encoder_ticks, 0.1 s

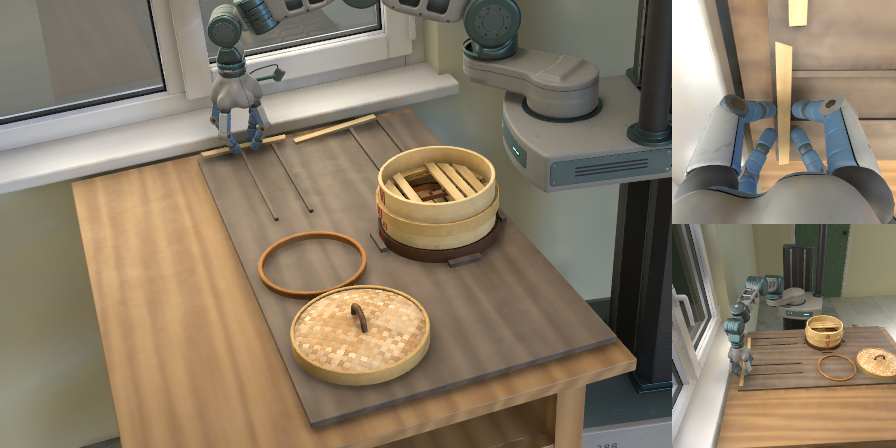R joints 45 -38 63 50 -1 67 -63, 701 -183 40, 0 0 -100, 55 83 0, 36, tips 0 -28 158, 28 0 157, 0 28 157, -28 0 158. Torso joints 582. Base. Camera 622 1754 1045, -4 -84 -54, -99 11 -8
2562,1617,2767,2613,2041,2812,1329,36,0,-28,158,28,0,157,0,28,157,-28,0,158,582,0,0,2048

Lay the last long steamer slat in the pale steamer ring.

2563,1616,2767,2614,2042,2810,1329,34,0,-25,158,25,0,157,0,26,157,-25,0,157,582,0,0,2048
